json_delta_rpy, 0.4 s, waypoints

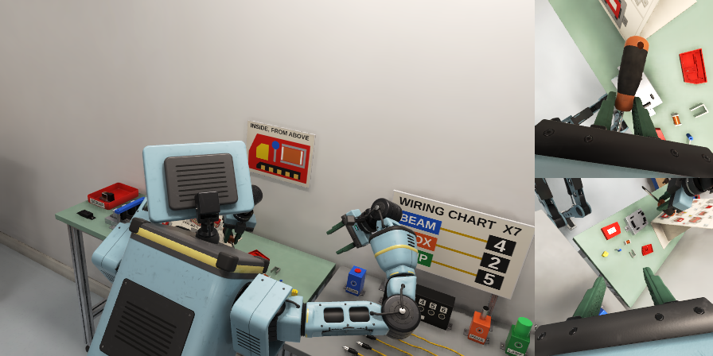R 446 -288 262, 0 67 -74, 33 70 63, 60. L 396 89 157, 1 34 -94, 67 -70 -25, 26. Base. Camera -705 -639 979, 81 44 -40, 50 -86 6

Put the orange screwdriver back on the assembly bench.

{"right": {"position": {"x": -0.1, "y": 0.4, "z": 0.1}}, "left": {"position": {"x": 0.0, "y": 0.1, "z": 0.2}, "grip": 0.00}, "base": {"forward": 0.0, "left": -9.4, "turn_left": 0.0}}
